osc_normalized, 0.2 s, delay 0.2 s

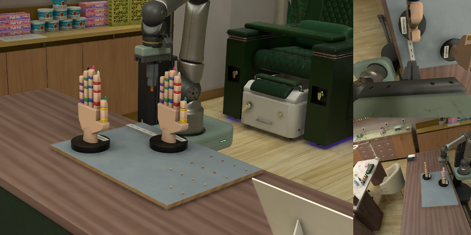R 199 -316 200, 0 -1 -100, -9 -100 1, 1. Base. Camera 1578 -1544 670, -68 67 -30, 69 72 3

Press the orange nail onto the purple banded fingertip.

[0.166, -0.026, 0.173, -0.002, 0.001, -0.025, 1.00, 0.000, 0.000, 0.000]
